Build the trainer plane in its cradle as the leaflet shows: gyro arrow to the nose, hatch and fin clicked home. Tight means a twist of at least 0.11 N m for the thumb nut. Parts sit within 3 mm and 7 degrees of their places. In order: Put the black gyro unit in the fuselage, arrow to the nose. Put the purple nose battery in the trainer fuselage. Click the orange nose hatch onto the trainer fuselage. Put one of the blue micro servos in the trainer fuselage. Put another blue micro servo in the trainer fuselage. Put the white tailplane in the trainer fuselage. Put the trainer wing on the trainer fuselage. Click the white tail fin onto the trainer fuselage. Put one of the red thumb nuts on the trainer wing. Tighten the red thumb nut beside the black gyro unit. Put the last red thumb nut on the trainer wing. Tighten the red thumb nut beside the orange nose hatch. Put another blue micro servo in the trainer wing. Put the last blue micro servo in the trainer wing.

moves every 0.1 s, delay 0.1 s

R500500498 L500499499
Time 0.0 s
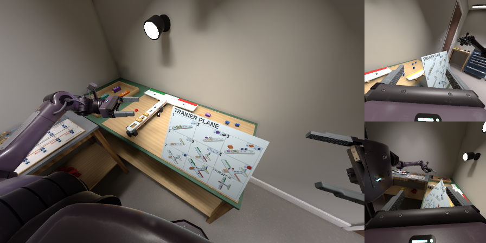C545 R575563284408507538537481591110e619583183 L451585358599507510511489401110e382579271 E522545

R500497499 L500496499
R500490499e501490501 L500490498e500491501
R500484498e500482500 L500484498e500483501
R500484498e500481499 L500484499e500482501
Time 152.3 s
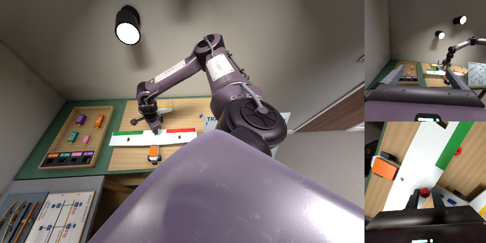C555 R460661342497600498436499576033e524551353 L364583214514507599598489486110e432575126 E447555

R501499501501494498500
R501499500501497499500
hold
hold
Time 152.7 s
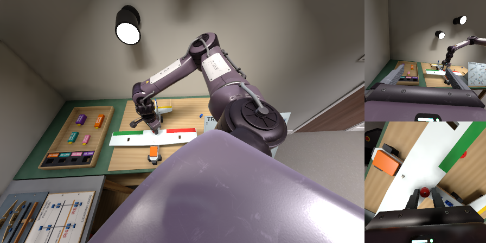C555 R460660342500600500430500571033e522551353 L364583214514507599598489486110e432575125 E447555

R501500500500500500478
hold
R502500500499504501500
R502500500500522501500e500502501
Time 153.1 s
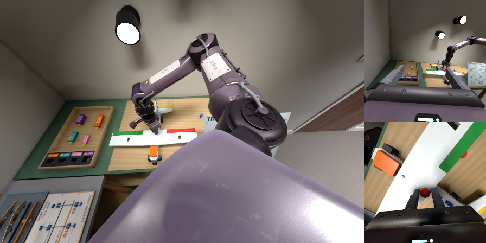C555 R460661342500600500430500572032e523551353 L364583214514507599598489486110e432575126 E447555

R502500501500541500500
R501500501500550500500
R501500500500552500500
R502500500500552500500
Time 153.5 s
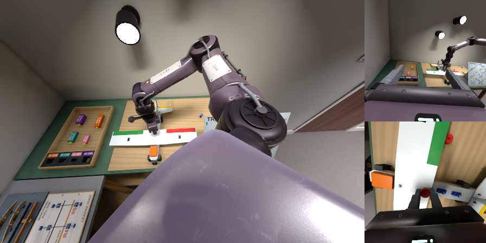C555 R460661342500600500484500599024e524554353 L364583214514507599598489486110e432575126 E447555

R502500500500552500500e502505500
R502500500500552500500
R502500500500552500500
R502500500500551500500
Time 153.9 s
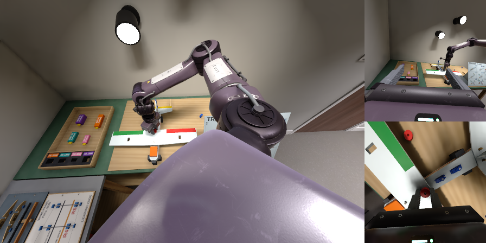C555 R461661342500600500559500580024e526557353 L364583214514507599598489486110e432575126 E447555

R502500500500551500500
R502500500500552500500
R502500500500552500500e499506499
R501500500500552500500
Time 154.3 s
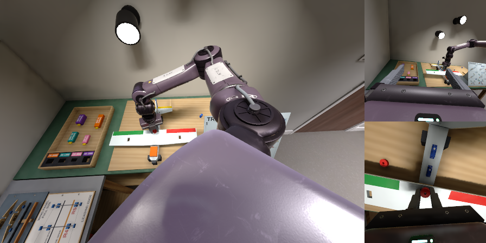C555 R461661342500600500597500524024e527560353 L364583214514507599598489486110e432575125 E447555

R501500500500552500500
R501500499500551500500
R501500499500551500500e498506499
R501500499500552500500
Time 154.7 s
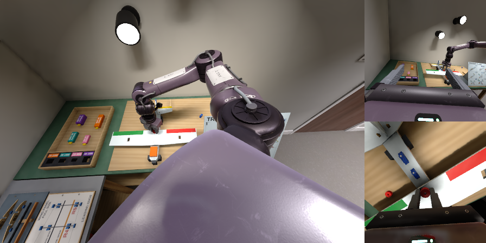C555 R461661342500600500580500440024e528564353 L364583214514507599598489486110e432575125 E447555

R501500500500552500500
R501500500500552500500
R501500500500552500500e499504499
R501500500500551500500
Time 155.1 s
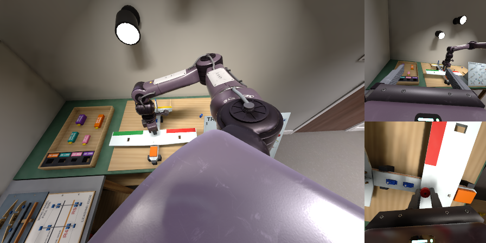C555 R461661342501600500514500401024e529566352 L364583214514507599598489486110e432575126 E447555

R501500500500551500500
R501500500500552500500
R501500500500552500500
R501500500500552500500e500505499
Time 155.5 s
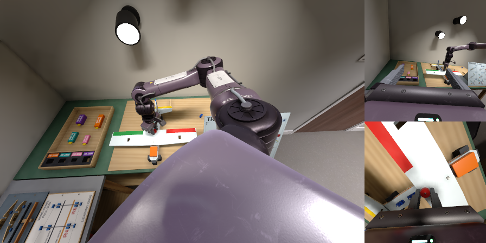C555 R461661342501600500440500420024e530569352 L364583214514507599598489486110e432575126 E447555

R501500500500548501500
R501500500500530501500
hold
hold
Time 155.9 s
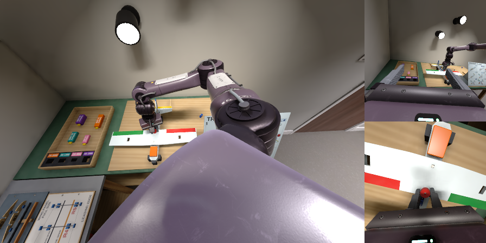C555 R460661342500600500407500464024e530570351 L364583214514507599598489486110e432575126 E447555

R501500500500500500500
hold
R501500500500500500510
R501500500500500500508
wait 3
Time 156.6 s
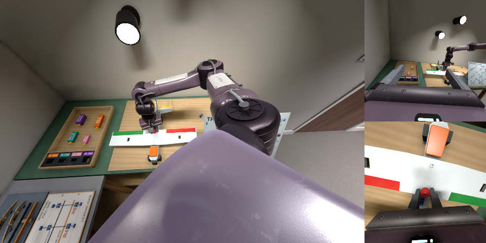C555 R460661342500600500406500465030e530570351 L364583214514507599598489486110e432575126 E447555

hold
R502499500500496500500
R502499500500477500500
R501499500500457500500e495495501
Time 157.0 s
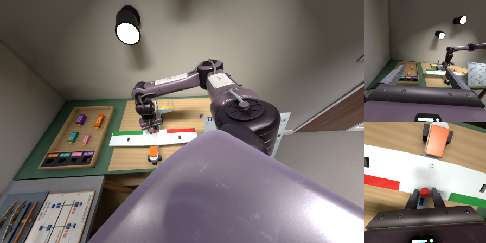C555 R461661342500600500409500458032e530570351 L364583214514507599598489486110e432575126 E447555

R501500500500448500500
R501500501500446500500
R501500500500446500500e497492502
R501499500500446500500
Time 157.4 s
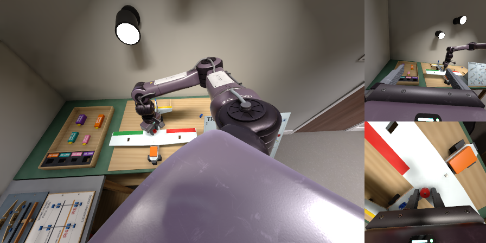C555 R460661342501600500465500406032e529567352 L364583214514507599598489486110e432575126 E447555

R501499500500446500500
R502499500500447500500
R501499501500446500500
R502500500500446500500e496492501
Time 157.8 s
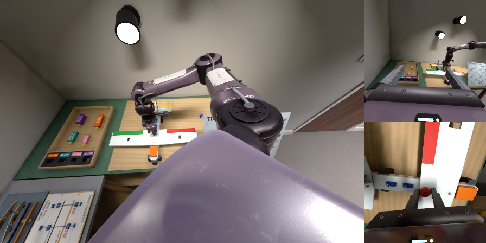C555 R460660342500600500535500406032e528565352 L364582214514507599598489486110e432575126 E447555

R501500500499446500500
R501500500499446500500
R501500500500446501500
R501499500500447501500e496491501
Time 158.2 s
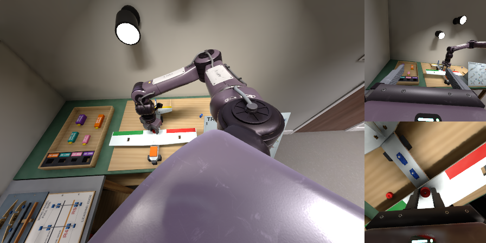C555 R460661342500600500596500472032e527562353 L364583214514507599598489486110e432575126 E447555

R502499500500446500500
R501499500500446500500
R501500500500446500500
R501499500500446500500
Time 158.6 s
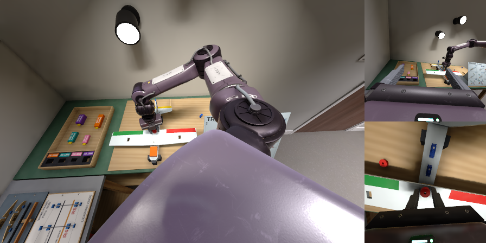C555 R460661342500600500586500551032e526558353 L364583214514507599598489486110e432575126 E447555

R502500500500446500500
R502500501500446501500e494491500
R502500500500446501500
R501499500500447500500
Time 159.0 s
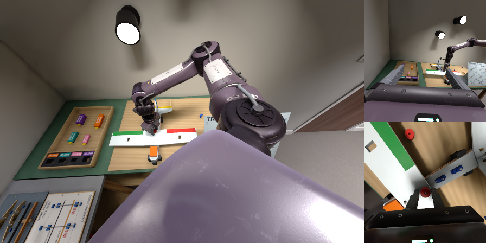C555 R461661342500600500521500598032e524555353 L364583214514507599598489486110e432575125 E447555

R501499500500446500500
R501499500500446500500
R502500500500446500500e492488499
R501500500499446500500
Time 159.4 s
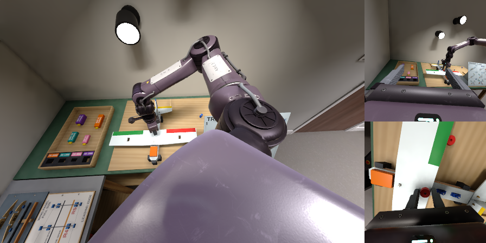C555 R461661342500600500443500582032e522551353 L364583214514507599598489486110e432575125 E447555

R501499500500446500500
R502499500500450500500
R501499500500469500500
hold
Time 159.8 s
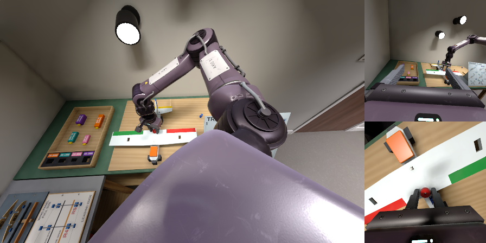C555 R461661342500600500402500520032e520547353 L364583214514507599598489486110e432575126 E447555

hold
R502500501500500500500
hold
hold
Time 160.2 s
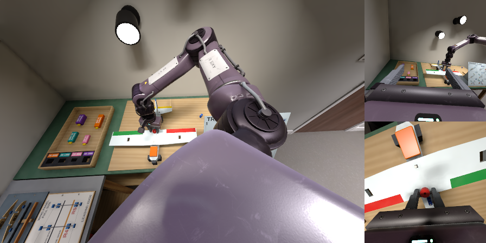C555 R460661342500600500401500517032e520547353 L364583214514507599598489486110e432575126 E447555

R502500500500500500479
R502500500500504500500
R501500500500523501500
R501499500500543501500
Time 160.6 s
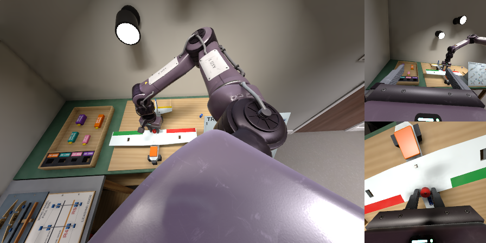C555 R461661342500600500405500531032e521548353 L364583214514507599598489486110e432575126 E447555

R502499500500552500500
R501499500500553500500
R501499500500553501500e502507501
R501500500500554501500
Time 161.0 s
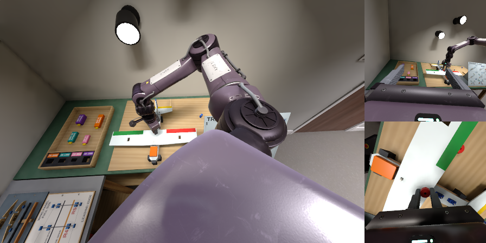C555 R461661342500600500456500590024e523552353 L364582214514507599598489486110e432575125 E447555

R501499500500554500500
R501499500500553500500
R501500500500553501500
R501500500500554501500
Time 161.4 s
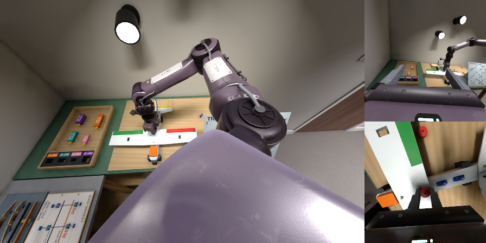C555 R461660342500600500535500594024e525556353 L364582214514507599598489486110e432575125 E447555

R501499500500554500500e499506499
R501499500500554500500
R501500500500553500500
R502500500500553501500
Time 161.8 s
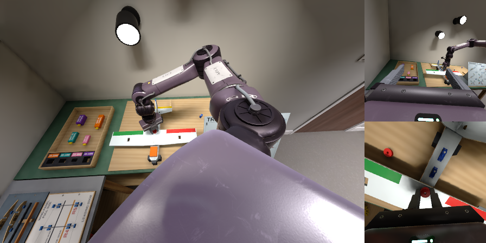C555 R460662342500600500592500538024e526560353 L364583214514507599598489486110e432575125 E447555

R502500501500554500500e501504500
R501499500500554500500
R501499500500553500500
R501500500500553500500
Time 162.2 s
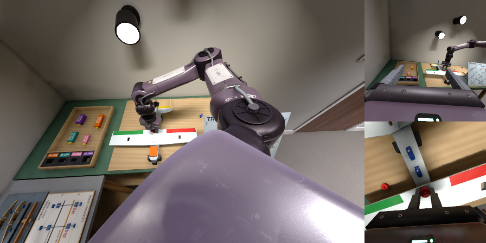C555 R461661342500600500591500459024e527562353 L364582214514507599598489486110e432575126 E447555

R501500500500554500500
R502499500500554500500
R502499500500554500500e500505499
R501499500500554500500
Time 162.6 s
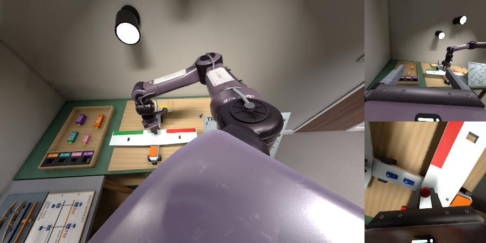C555 R461661342500600500532500405024e529565352 L364582214514507599598489486110e432575125 E447555

R501500500500553500500
R501500500500553500500
R501499500500554500500e500504499
R501500500500554500500
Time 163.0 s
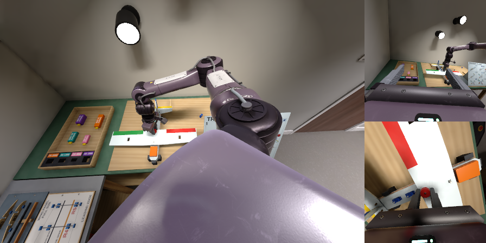C555 R461661342501600500462500407024e529568352 L364583214514507599598489486110e432575126 E447555

R501500500500553500500
R502499500500550500500
R502499500500531500500
R501500500500511500500
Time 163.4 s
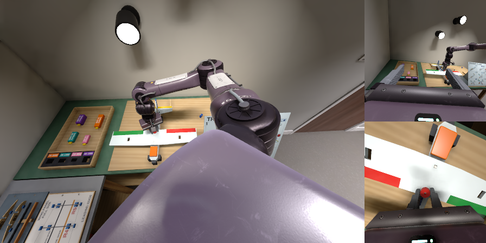C555 R461661342500600500408500460024e530570351 L364583214514507599598489486110e432575125 E447555

hold
hold
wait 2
R501499500500499501510
R501499500500499501508
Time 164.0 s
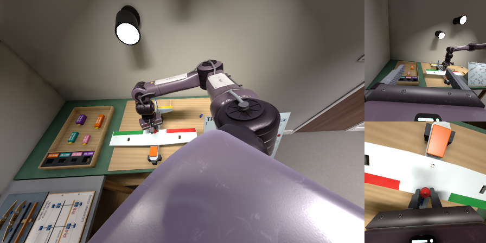C555 R460661342500600500408500462024e530571351 L364583214514507599598489486110e432575126 E447555

R502499500500500500500
hold
hold
hold
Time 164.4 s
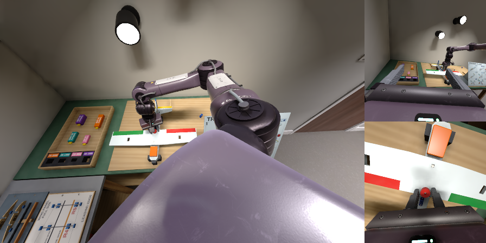C555 R461661342500600500408500462032e530570351 L364583214514507599598489486110e432575126 E447555

R501500500500488500500
R501500500500466500500e495495501
R501500500500451500500
R502500500500447500500
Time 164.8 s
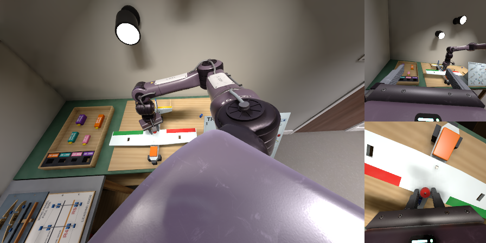C555 R460661342500600500419500441032e530569351 L364583214514507599598489486110e432575125 E447555

R502500500500447500500
R501499500500447501500e497491502
R501499500500446500500
R501499500500446500500
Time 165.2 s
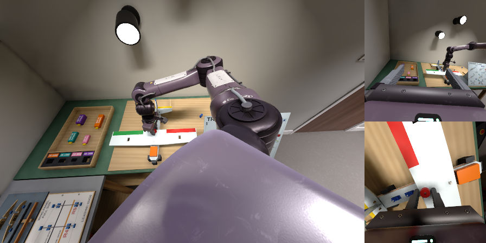C555 R461661342500600500487500401032e529567352 L364583214514507599598489486110e432575125 E447555

R502500500500447500500
R502500501500447500500
R501499501500447500500
R501499500500446500500e494492501
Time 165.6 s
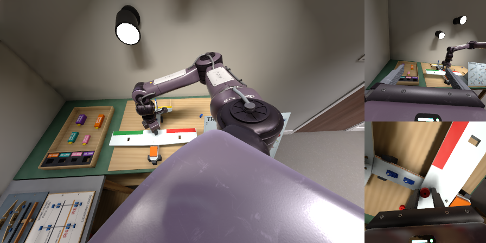C555 R461661342500600500571500430032e528564353 L364583214514507599598489486110e432575126 E447555

R501500499500446500500
R501499500500446500500
R501499500499447500500
R502500500499447500500e496491501
